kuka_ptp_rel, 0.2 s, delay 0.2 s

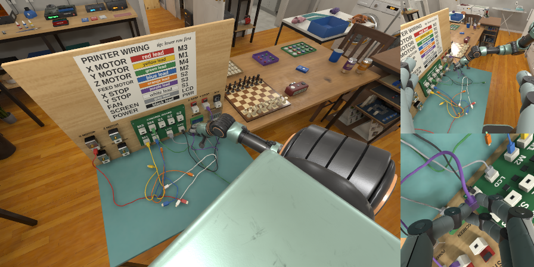R joints -13 38 105 31 -49 -23, 510 -397 180, 65 3 -76, 62 56 55, 0, tips 0 -3 142, 12 17 149, -12 2 142. L joints -15 146 117 45 66 147, 431 127 654, 0 -96 -29, -100 0 0, 126, tips 0 75 145, 12 -74 147, -12 -74 147. Torso joints 891. Base. Camera 108 -52 847, 45 -42 -78, -68 -73 0

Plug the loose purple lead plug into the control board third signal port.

R: PTP_REL {A1 6.06, A2 -3.30, A3 -6.85, A4 1.25, A5 0.21, A6 -8.45}
L: PTP_REL {A1 0.33, A2 -0.30, A3 0.30, A4 -0.26, A5 -0.24, A6 0.14}
